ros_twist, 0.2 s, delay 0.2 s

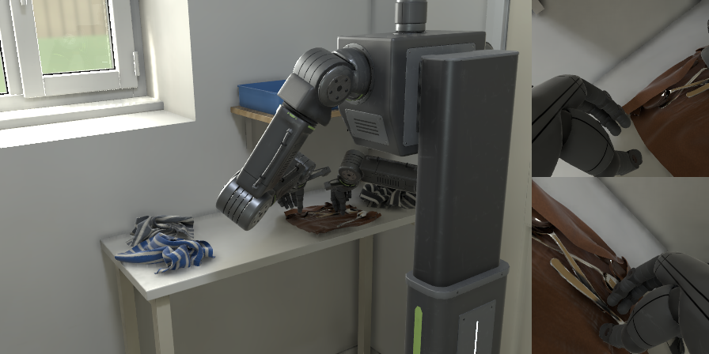R 451 -143 821, 3 -14 -99, 95 -29 7, 18, tips 13 24 105, 20 54 105, 5 55 105, -8 34 56, -18 33 50. L 436 28 872, 10 -23 -97, -98 16 -14, 23, tips 12 -21 104, 18 -57 105, 4 -58 105, -11 -58 102, -24 -59 92. Base. Camera -828 902 1420, 82 -50 -29, -53 -85 -3

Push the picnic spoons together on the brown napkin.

right_twist: {linear: {x: 0.000, y: 0.000, z: 0.000}, angular: {x: 0.00, y: 0.00, z: 0.00}}
right_gripper: {position: 0.006}
right_thumb: {thumb_x: 0.000, thumb_y: 0.012, thumb_z: 0.000}
right_index: {index_x: 0.000, index_y: -0.015, index_z: 0.000}
right_middle: {middle_x: 0.000, middle_y: -0.013, middle_z: 0.000}
right_ring: {ring_x: 0.000, ring_y: 0.000, ring_z: 0.000}
right_little: {little_x: 0.000, little_y: 0.000, little_z: 0.000}
left_twist: {linear: {x: 0.000, y: 0.000, z: 0.000}, angular: {x: 0.00, y: 0.00, z: 0.00}}
left_gripper: {position: 0.023}
left_thumb: {thumb_x: 0.000, thumb_y: 0.000, thumb_z: 0.000}
left_index: {index_x: 0.000, index_y: 0.000, index_z: 0.000}
left_middle: {middle_x: 0.000, middle_y: 0.000, middle_z: 0.000}
left_ring: {ring_x: 0.000, ring_y: 0.000, ring_z: 0.000}
left_little: {little_x: 0.000, little_y: 0.000, little_z: 0.000}
cmd_vel: {linear: {x: 0.000, y: 0.000}, angular: {z: 0.00}}
